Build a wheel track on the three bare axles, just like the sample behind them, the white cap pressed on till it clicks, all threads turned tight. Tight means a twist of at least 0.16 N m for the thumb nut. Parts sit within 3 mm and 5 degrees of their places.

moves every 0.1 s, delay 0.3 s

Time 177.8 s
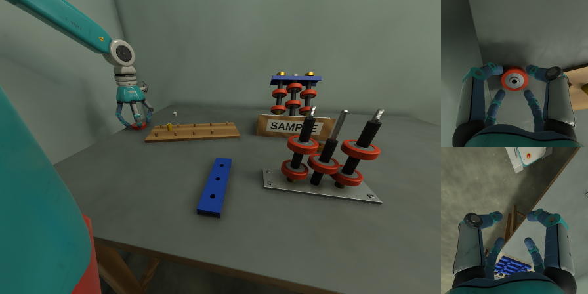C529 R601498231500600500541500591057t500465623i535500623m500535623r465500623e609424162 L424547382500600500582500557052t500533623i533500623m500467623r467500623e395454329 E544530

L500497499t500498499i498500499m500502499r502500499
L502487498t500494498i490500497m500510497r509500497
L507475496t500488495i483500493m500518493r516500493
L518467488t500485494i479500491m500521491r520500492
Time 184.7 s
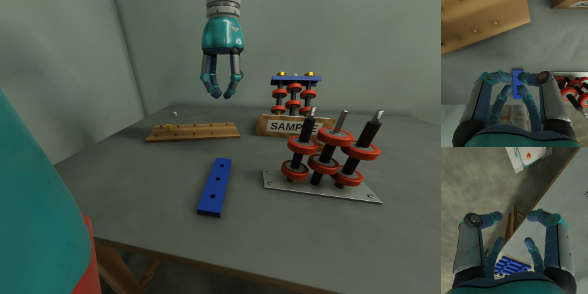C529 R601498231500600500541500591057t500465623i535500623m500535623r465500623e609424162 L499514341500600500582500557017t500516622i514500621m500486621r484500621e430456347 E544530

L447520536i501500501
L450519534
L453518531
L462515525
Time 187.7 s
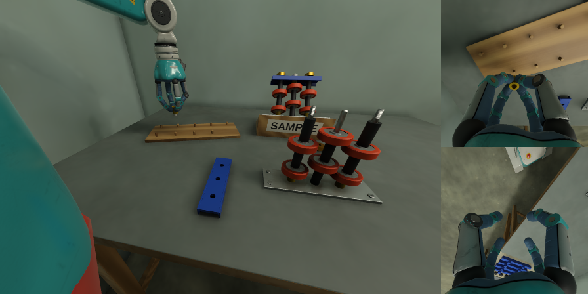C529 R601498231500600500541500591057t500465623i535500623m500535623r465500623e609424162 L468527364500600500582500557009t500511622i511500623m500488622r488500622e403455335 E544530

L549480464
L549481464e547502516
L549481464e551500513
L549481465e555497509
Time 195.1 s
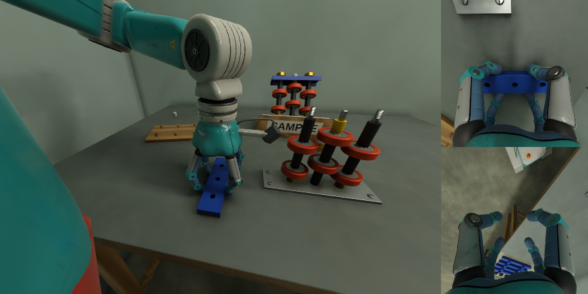C529 R601498231500600500541500591057t500465623i535500623m500535623r465500623e609424162 L500549308500600500557500417056t500535623i535500623m500465623r465500623e442480349 E544530

L500497499500499500500t500487497i485500496m500517495r516500495
L500486499500494500500t500485495i480500493m500521493r521500493
L502474500500488500500t500486496i481500494
L507465500501481500500m500519494
L512460499501477500500
L516458499500475500500
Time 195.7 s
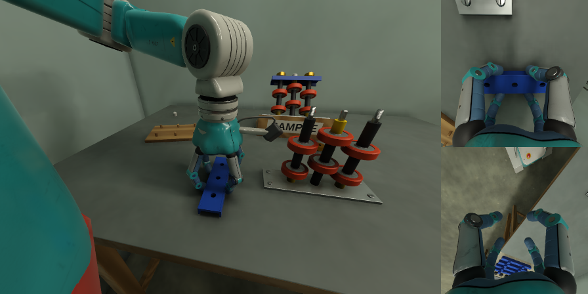C529 R601498231500600500541500591057t500465623i535500623m500535623r465500623e609424162 L500547308500600500559500420052t500533623i533500622m500467622r467500623e442479349 E544530

L519459499500475500500
L522461499500475500500
L523463499500474500500
L525464499500474500500
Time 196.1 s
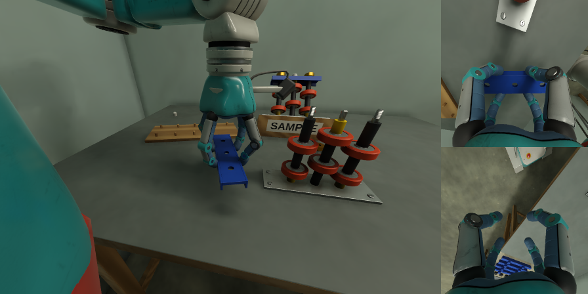C529 R601498231500600500541500591057t500465623i535500623m500535623r465500623e609424162 L505531308500600500582500442052t500533623i532500622m500467622r468500623e446471350 E544530

L527465499501474500500e525478495
L530468499500475500500
L533471498500475500500
L536477498500475499500
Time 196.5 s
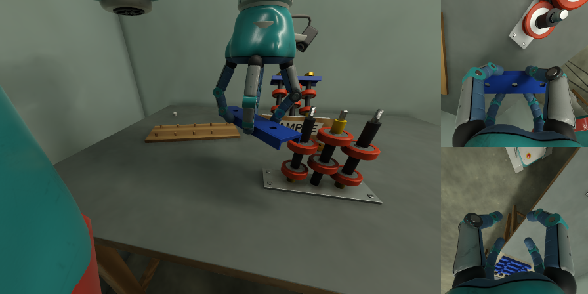C529 R601498231500600500541500591057t500465623i535500623m500535623r465500623e609424162 L515515308500600500597500477052t500533623i532500622m500467622r468500623e455464349 E544530

L539484499501474499500
L540493499501474500500
L540500499500476500500
L532507499500480499500
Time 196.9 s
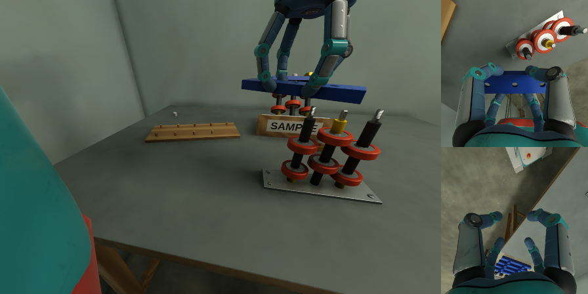C529 R601498231500600500541500591057t500465623i535500623m500535623r465500623e609424162 L529503307500600500599500514052t500533623i532500622m500467622r468500623e468456345 E544530

L521511499501484499500
L510510499501490500500
L503508499500495500500
L500504499500498499500
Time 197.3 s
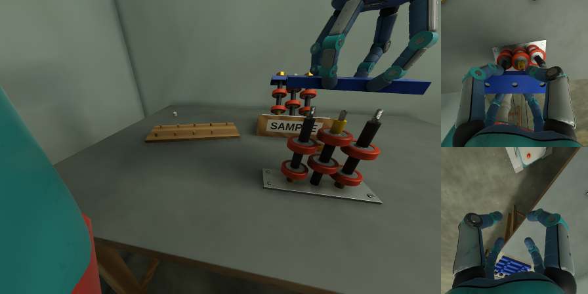C529 R601498231500600500541500591057t500465623i535500623m500535623r465500623e609424162 L545503307500600500588500548052t500533623i532500622m500467622r468500623e481456340 E544530

hold
hold
hold
L499500500
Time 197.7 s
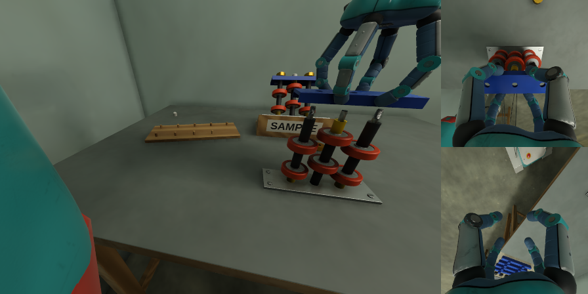C529 R601498231500600500541500591057t500465623i535500623m500535623r465500623e609424162 L548508307500600500582500557052t500533623i532500622m500467622r468500623e483458339 E544530

L499503500
L499504500
L499504499
L499504499
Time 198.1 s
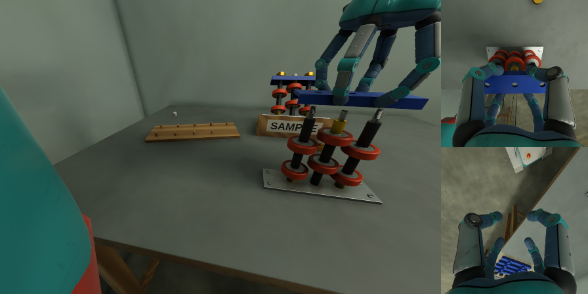C529 R601498231500600500541500591057t500465623i535500623m500535623r465500623e609424162 L548508307500600500582499557052t500533623i532500622m500467622r468500623e483458339 E544530

L499504499
L500504500
L500503499
L500502499
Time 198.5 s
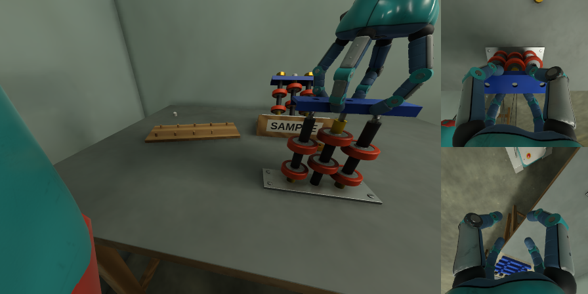C529 R601498231500600500541500591057t500465623i535500623m500535623r465500623e609424162 L548510307500600500582500557052t500533623i532500622m500467622r468500623e483459339 E544530

L499502499
L499503499
L499502499
hold
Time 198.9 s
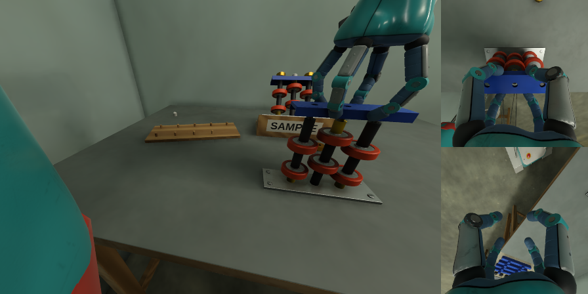C529 R601498231500600500541500591057t500465623i535500623m500535623r465500623e609424162 L548513307500600501582499557052t500533623i532500622m500467622r468500623e483460339 E544530

hold
L499503500t500489497i484501496m500516496r516501495
L499507500t500495499i493500499m500507499r507500499
L499506499t500501500i501500500m500499500r499500500
L500500499t500502500i502500500m500498500r498500500
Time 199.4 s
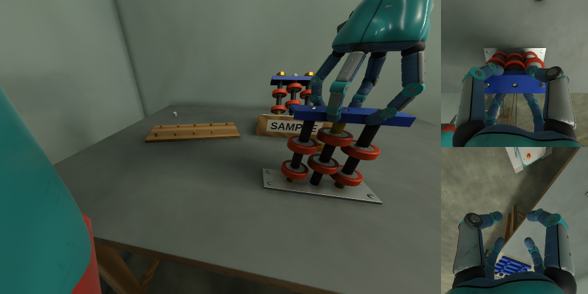C529 R601498231500600500541500591057t500465623i535500623m500535623r465500623e609424162 L548514307500600500583500557052t500533623i532500622m500467622r468500623e483461340 E544530

L500487499t500503500i503500500m500497500r497500500
L499475500t500503500i503500500m500497500r497500500
L495468504t500505500i505500500m500495500r494500500
L489468511t500496500i496500500m500504500r504500500
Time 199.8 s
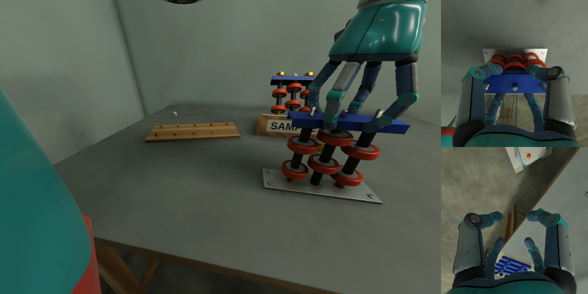C529 R601498231500600500541500591057t500465623i535500623m500535623r465500623e609424162 L548516307500600500582500557056t500535623i535500623m500465623r466500623e483462340 E544530

L477479524t500488500i488500500m500512500r512500500
L466493536r512500500
L458504544501500501500t500488500i488500500m500512500r512500500
L455510547t500498500i498500500m500502500r502500500
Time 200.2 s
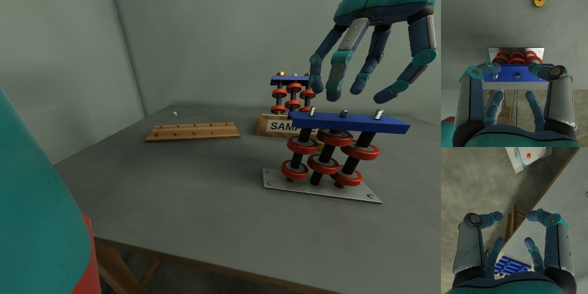C529 R601498231500600500541500591057t500465623i535500623m500535623r465500623e609424162 L546505309500600500583499556062t500538623i537500623m500462623r462500623e481456340 E544530

L455513547501500500500t500494498i491500497m500509497r509500497
L455514547t500495500i495500500m500505500r505500500
L454515548501500500500t500496501
L454515548t500501501i501500501m500499501r499500501
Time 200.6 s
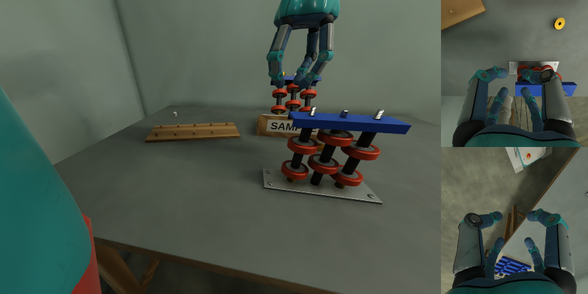C529 R601498231500600500541500591057t500465623i535500623m500535623r465500623e609424162 L530505327500600501583499556035t500524623i524500623m500475623r475500623e461457347 E544530

L455515548501500500500t500495498i492500497m500508497r509500497e455498495
L455515548t500499500i499500500m500501500r501500500e460498493
L455515547501500500500
L455515547
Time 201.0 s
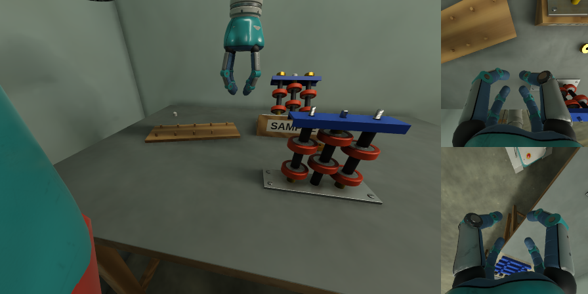C529 R601498231500600500541500591057t500465623i535500623m500535623r465500623e609424162 L510512348500600502583498556027t500520623i520500623m500480623r480500623e438460349 E544530

L455515548502500500500
L455515548
L455515548
L455515548501500500500
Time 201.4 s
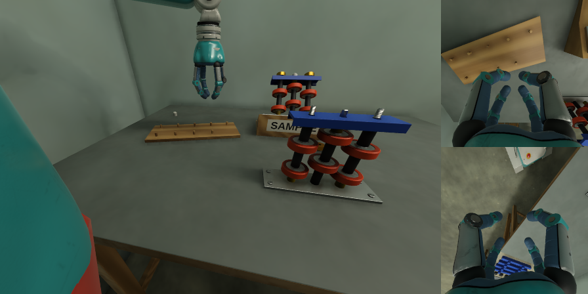C529 R601497231500600500541500591057t500465623i535500623m500535623r465500623e609424161 L491519369500600503582498556024t500519623i518500623m500481623r481500623e422459345 E544530

L456515547
L456514547
L457513546502500500500
L460513542
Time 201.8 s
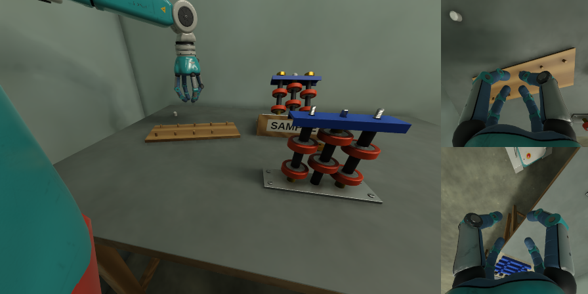C529 R601497231500600500541500591057t500465623i535500623m500535623r465500623e609424161 L472526390500600505582497557025t500519623i519500623m500481623r481500623e415461343 E544530

L468511534
L476507525
L487503514501500501500
hold
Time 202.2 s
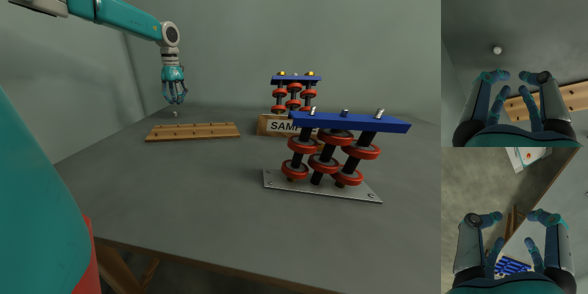C529 R601497231500600500541500591057t500465623i535500623m500535623r465500623e609424161 L453533409501600506582496557025t500519623i519500623m500481623r481500623e416466344 E544530

L499498500
hold
L500500500
L501507504
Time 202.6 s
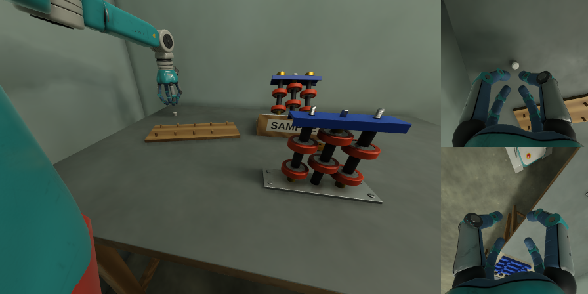C529 R601497231500600500541500591057t500465623i535500623m500535623r465500623e609424161 L447535416500600507582496557025t500519623i519500623m500481623r481500623e421470346 E544530

L502516508
L502522507
L501523504t500496500i496500500m500503500r504500500
L500519501t500495500m500504500r505500500
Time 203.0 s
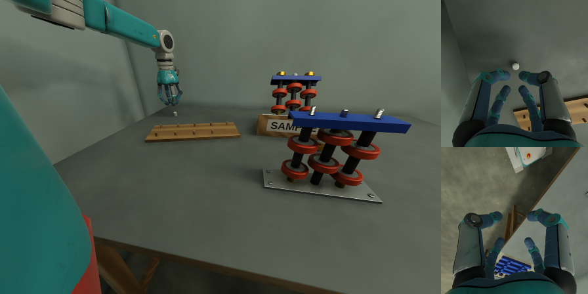C529 R601497231500600500541500591057t500465623i535500623m500535623r465500623e609424162 L447536417500600507582496557025t500519623i519500623m500481623r481500623e422471346 E544530

L500513500t500495500i495500500m500504500r505500500
L500506500t500495500i495500500m500505500r505500500
Lt500495500i495500500m500505500r505500500
Lt500495500i495500500m500505500r505500500
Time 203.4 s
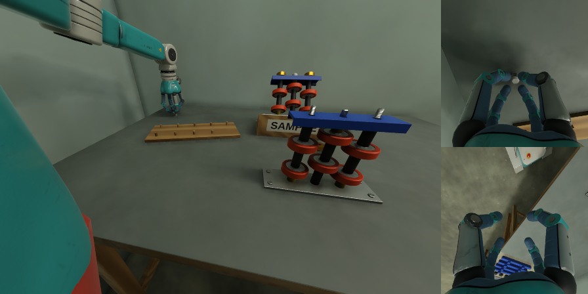C529 R601497231500600500541500591057t500465623i535500623m500535623r465500623e609424161 L448546419500600507582496557020t500516623i517500623m500483623r483500623e427477347 E544530

L500497499t500496498i495500497m500505497r505500497
L501487497t500492494i487500492m500513492r513500492
L505475493t500487491i481500487m500519487r519500487
L514467483r519500488
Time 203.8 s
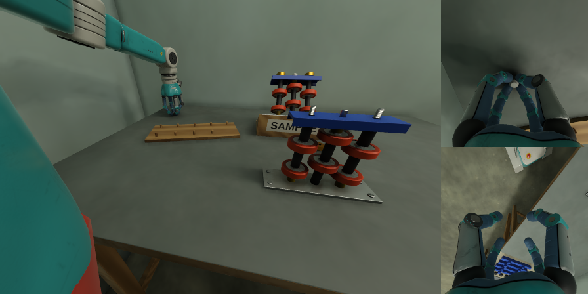C529 R601497231500600500541500591057t500465623i535500623m500535623r465500623e609424162 L448548419500600507582496557013t500512624i513500624m500486624r487500624e428478348 E544530

L524466471499500500500i482500489m500518489e478472494
L533470462m500518490r518500489e482473493
L538476456
L541482452
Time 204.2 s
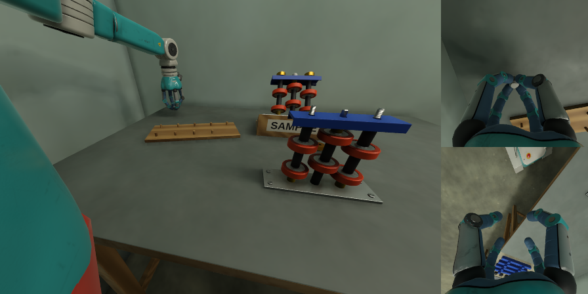C529 R601497231500600500541500591057t500465623i535500623m500535623r465500623e609424161 L451539416500600507582496557010t500511622i512500622m500487622r488500622e423472346 E544530

L542482452499500499500
L542484452
L542484452498500500500
L542485452
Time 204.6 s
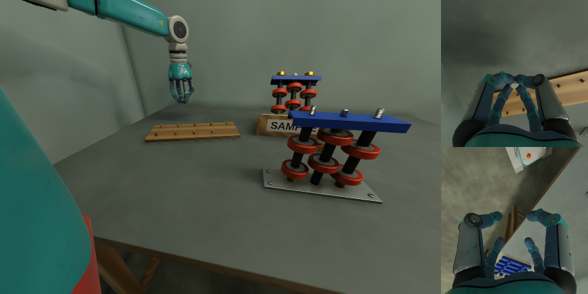C529 R601497231500600500541500591057t500465623i535500623m500535623r465500623e609424162 L464530401499600507582497557010t500511622i512500622m500487622r488500622e416463344 E544530

L542484453
L542484452e524497507
L541484452499500500500e528496507
L541485452e533498507
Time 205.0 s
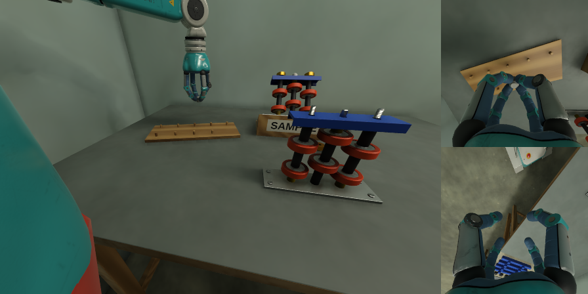C529 R601497231500600500541500591057t500465623i535500623m500535623r465500623e609424162 L485522378500600505582497557010t500511622i512500622m500487622r488500622e419460345 E544530

L542485453e537498506
L542484453499500499500
L541484453
L541484452499500500500
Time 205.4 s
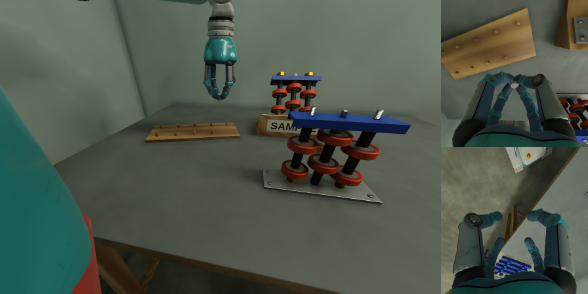C529 R601498231500600500541500591057t500465623i535500623m500535623r465500623e609424162 L503517357500600504582498557010t500511622i512500622m500487622r488500622e431460348 E544530

L542485452499500500500
L542485453
L541485453499500500500
L538488456
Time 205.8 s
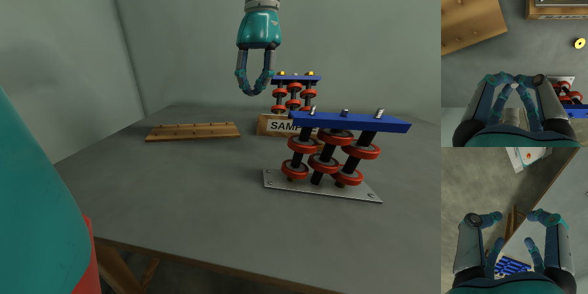C529 R601497231500600500541500591057t500465623i535500623m500535623r465500623e609424161 L521510337500600503582498556010t500511622i512500622m500487622r488500622e450458349 E544530

L534492460
L527498469499500499500
L519503478
L510506488
